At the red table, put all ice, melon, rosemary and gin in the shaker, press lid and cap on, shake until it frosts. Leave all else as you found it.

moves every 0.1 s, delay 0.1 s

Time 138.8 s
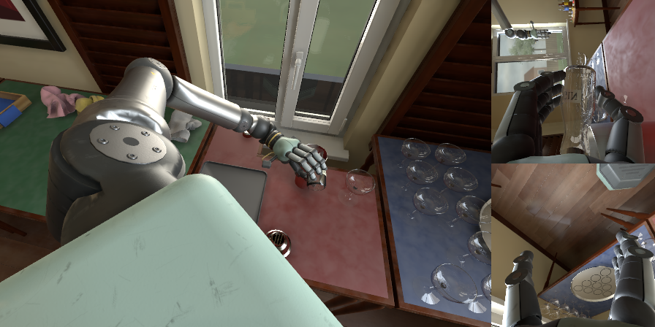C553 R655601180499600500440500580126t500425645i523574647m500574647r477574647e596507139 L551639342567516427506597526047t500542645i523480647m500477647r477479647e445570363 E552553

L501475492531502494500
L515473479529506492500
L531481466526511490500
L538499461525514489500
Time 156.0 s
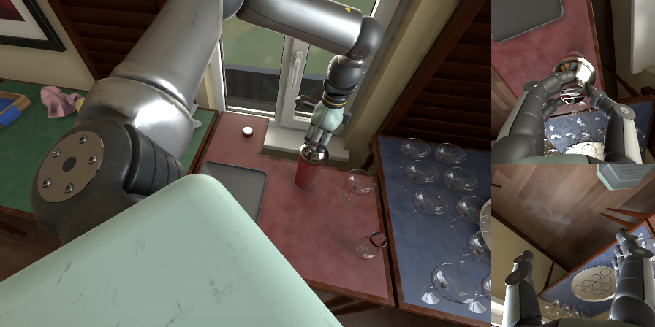C553 R654601180499600500440500580126t500425645i523574647m500574647r477574647e596506139 L557629366499600498558502582035t500527644i523492646m500474646r477485646e488531363 E552553

Lt500478492i500511495
L498501500t500490497i500505498m500505499r500505498
Lt500501500i500500501m500499500r500500501
Li500499500r500499500
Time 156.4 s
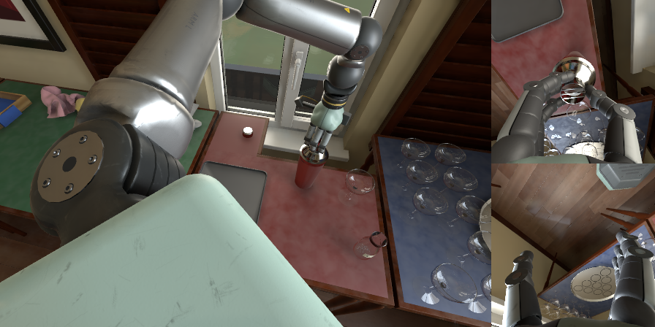C553 R654601180499600500440500580126t500425645i523574647m500574647r477574647e596507139 L556629366499600498558502582035t500527644i523492646m500474646r477485646e488531363 E552553

Li500499500m500499500r500499500
Lt500501500i500499500m500499500
Li500498500m500498500r500498500
Lt500506500i500492500m500494500r500493500
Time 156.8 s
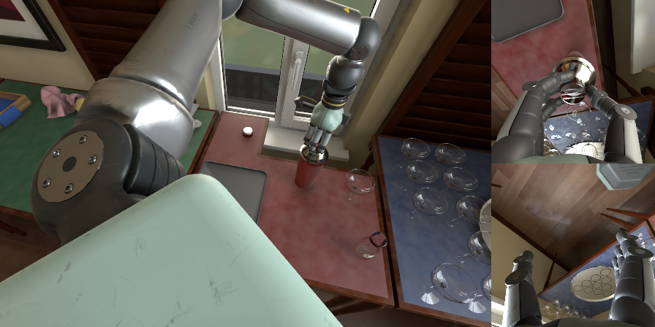C553 R654601180499600500440500580126t500425645i523574647m500574647r477574647e596506139 L556629366499600498558502582039t500529644i523491646m500472646r477484646e487531363 E552553

Lt500511500i500486500m500491500r500485500
Lt500513500i500476500m500489500r500481500
Lt500513501i500478501m500488501r500480500
Lt500511500i500478500m500489500r500485500
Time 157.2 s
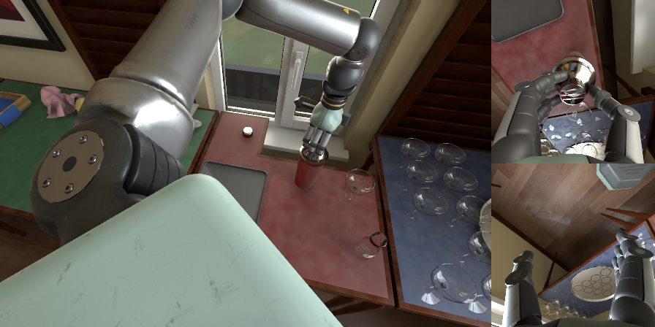C553 R654601180499600500440500580126t500425645i523574647m500574647r477574647e596506139 L556629366499600498558502582058t500538644i523475646m500463646r477469646e487531363 E552553

Lt500507500i500487500m500493500r500492500
Lt500503500m500497500
Lt500500501i500497500m500501500
L499499500t500498500
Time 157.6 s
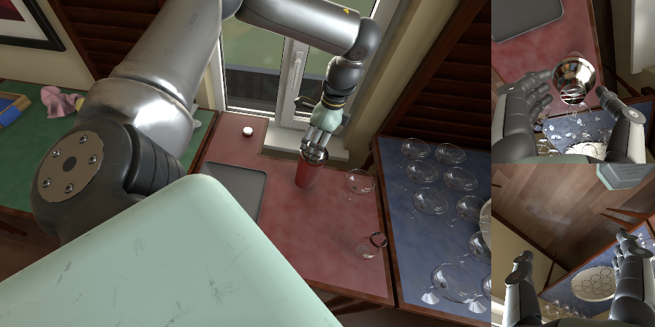C553 R654601180499600500440500580126t500425645i523574647m500574647r477574647e596506139 L556629366499600498558502582073t500546645i523459646m500455647r477459646e487531363 E552553

Lm500503500
L499498500
L499497500
L498494500
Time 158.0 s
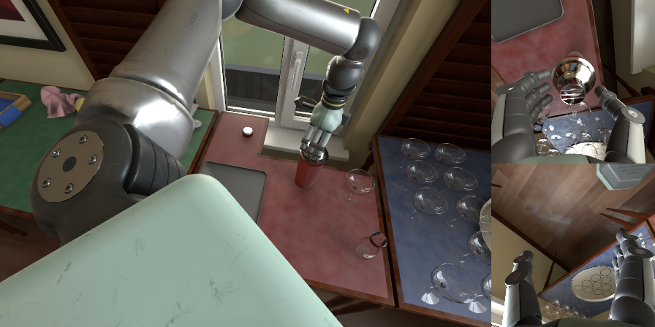C553 R654601180499600500440500580126t500425645i523574647m500574647r477574647e596506139 L556629366499600498558502582069t500544645i523458646m500457647r477459646e487531363 E552553

L498491500
L495486504
L490481510
L479483524
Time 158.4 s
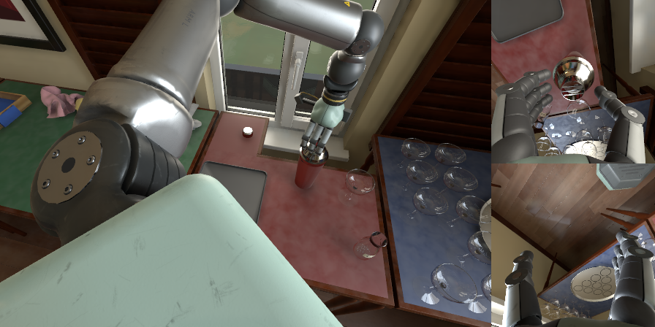C553 R654601180499600500440500580126t500425645i523574647m500574647r477574647e596506139 L555624367499600498558502582069t500544645i523458646m500458647r477459646e484528363 E552553

R498499500 L467491538
L461502546500499500500e475502504
L460514546
L462524544
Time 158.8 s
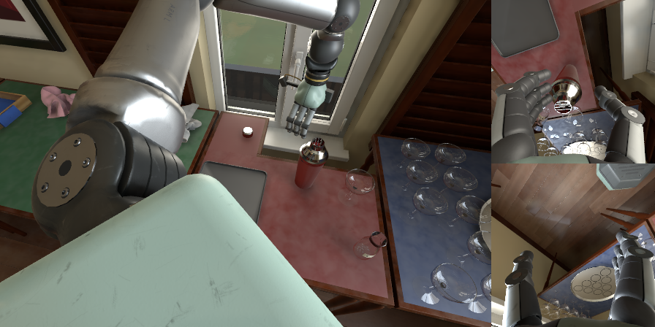C553 R654601180499600500440500580126t500425645i523574647m500574647r477574647e596507139 L542622384499600498557502582069t500544645i523458646m500458647r477459646e474529365 E552553

L465532540501499500500
L467536539
L468539538e494529505
L469540536501499499500e497532504
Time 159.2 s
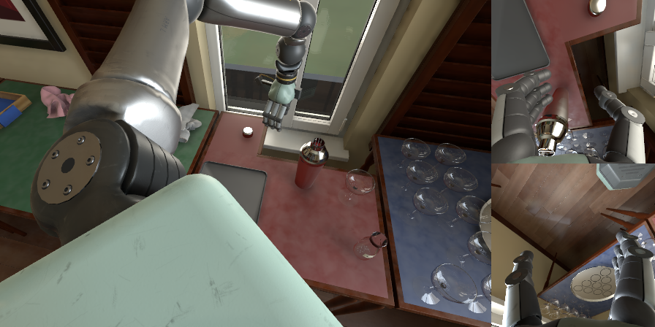C553 R654601180499600500440500580126t500425645i523574647m500574647r477574647e596506139 L528637402499600498556502583069t500544645i523458646m500458647r477459646e469539367 E552553

L468542535e500533503
L469542535e507534501
L470541534502499500500
L473536530
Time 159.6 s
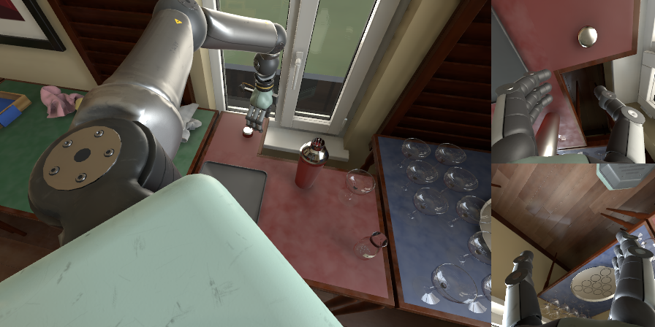C553 R655601180499600500440500580126t500425645i523574647m500574647r477574647e596507139 L515655418500600498555502583069t500544645i523458646m500458647r477459646e472553367 E552553

L478530525
L484522519501499499500
L488516513
L493508507
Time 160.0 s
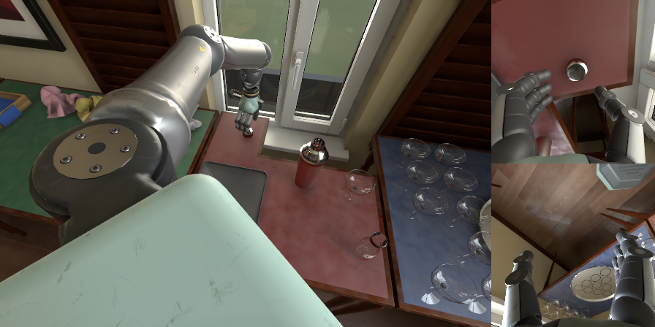C553 R654601180499600500440500580126t500425645i523574647m500574647r477574647e596507138 L506668429500600499554501584069t500544645i523458646m500458647r477459646e479563366 E552553

hold
L499499499
hold
hold
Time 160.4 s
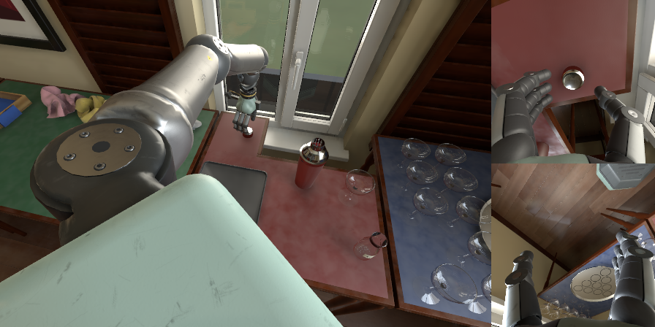C553 R654601180499600500440500580126t500425645i523574647m500574647r477574647e596507138 L505669430500600500554500584069t500544645i523458646m500458647r477459646e480564366 E552553

hold
hold
L499498498
hold
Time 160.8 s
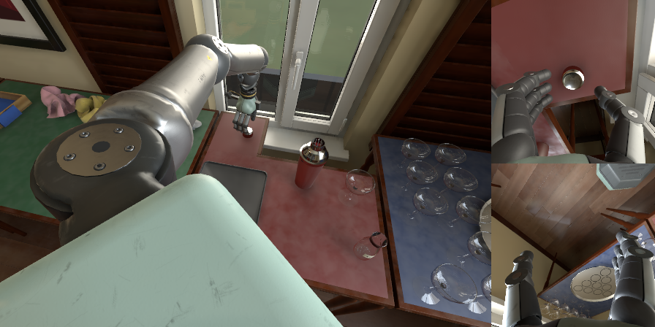C553 R654601180499600500440500580126t500425645i523574647m500574647r477574647e596507139 L505669430500600500554500584069t500544645i523458646m500458647r477459646e479564366 E552553

hold
L500507498t500499500i500501500r500501500
L501516498t500496500i500504500m500504500r500504500
L500521498i500502500m500502500r500502500e516524492
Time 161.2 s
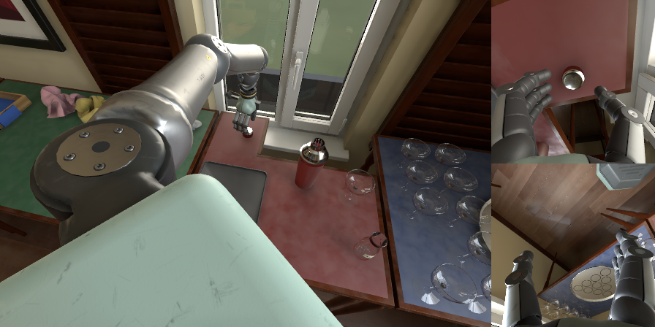C553 R654601180499600500440500580126t500425645i523574647m500574647r477574647e596507139 L505671430500600500554500584068t500544645i523458646m500458647r477459646e481567365 E552553

L500520499t500488499i500506500m500506500r500506500e517525491
L499516499t500498500i500502500m500502500r500502500e515522491
L499511499501500500500t500494500i500504500m500504500r500504500
L498507498t500502500i500500501m500501500r500499500
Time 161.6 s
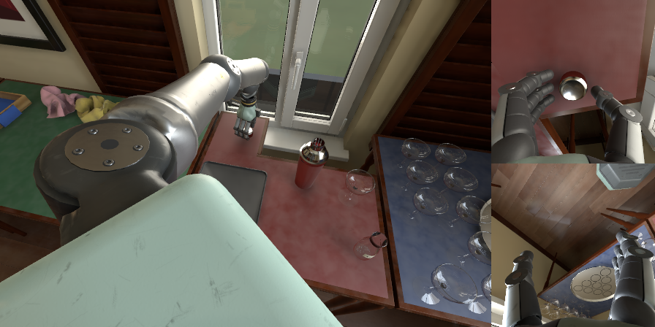C553 R654601180499600500440500580126t500425645i523574647m500574647r477574647e596507138 L505680430500600500554500584057t500537645i523463646m500462647r477463646e486575362 E552553

L499503498r500499500
Lt500503500i500499500
L499501499
Lm500499500
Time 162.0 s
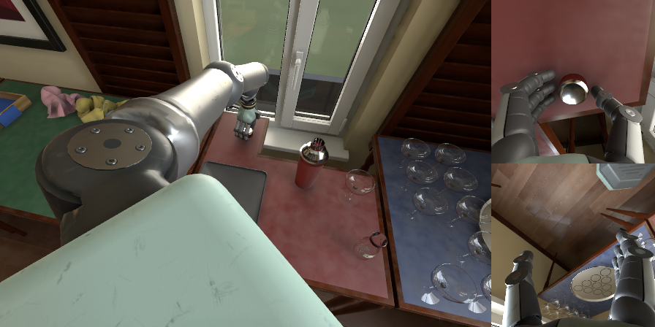C553 R654601180499600500440500580126t500425645i523574647m500574647r477574647e596507139 L506681430500600500554500584058t500538645i523463647m500463647r477463646e487576361 E552553

hold
Lt500499500i500502500m500502500r500501500
Lt500495500i500505500m500505500r500505500
hold
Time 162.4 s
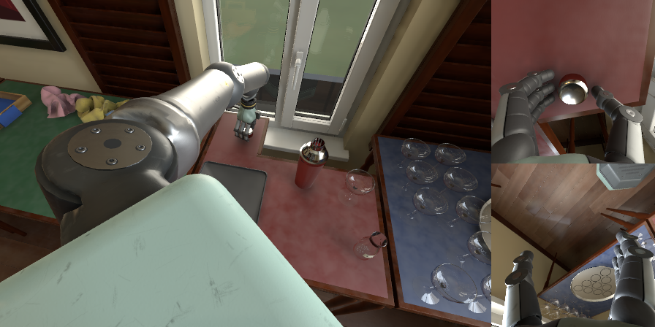C553 R654601180499600500440500580126t500425645i523574647m500574647r477574647e596507139 L506681430500600500554500584058t500538645i523463646m500463646r477463646e487577361 E552553

Li500505500
Lt500495500i500505500m500505500r500505500
Lt500495500i500505500m500505500r500505500
Li500505500
